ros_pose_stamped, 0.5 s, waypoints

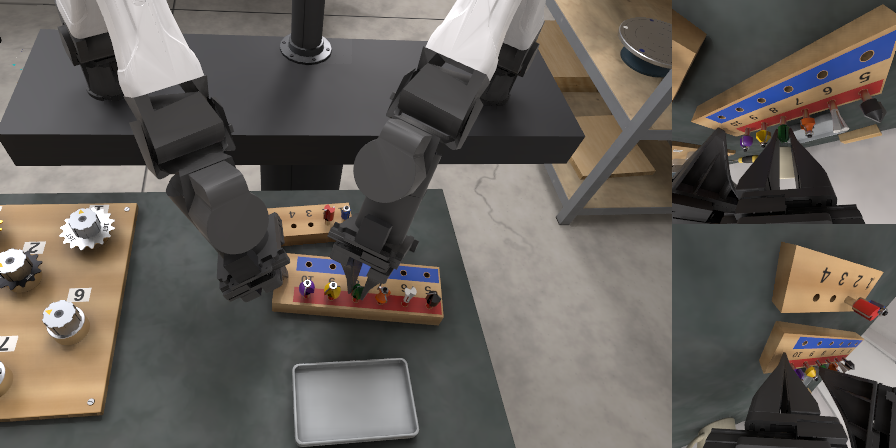R 365 -52 25, 26 49 -84, -19 87 45, 0. L 404 41 41, 51 -33 -79, 54 84 0, 14. Camera 684 -69 577, -57 14 -81, 9 99 10
right_pose: {position: {x: 0.3648, y: -0.0523, z: 0.0255}, orientation: {x: -0.059, y: 0.956, z: 0.245, w: 0.149}}
right_gripper: {position: 0.0000}
left_pose: {position: {x: 0.4039, y: 0.0407, z: 0.0414}, orientation: {x: 0.266, y: 0.909, z: -0.089, w: 0.309}}
left_gripper: {position: 0.0143}

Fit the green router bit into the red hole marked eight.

right_pose: {position: {x: 0.3648, y: -0.0523, z: 0.0255}, orientation: {x: -0.059, y: 0.956, z: 0.246, w: 0.148}}
left_pose: {position: {x: 0.4039, y: 0.0389, z: 0.0573}, orientation: {x: 0.264, y: 0.910, z: -0.086, w: 0.308}}
left_gripper: {position: 0.0293}
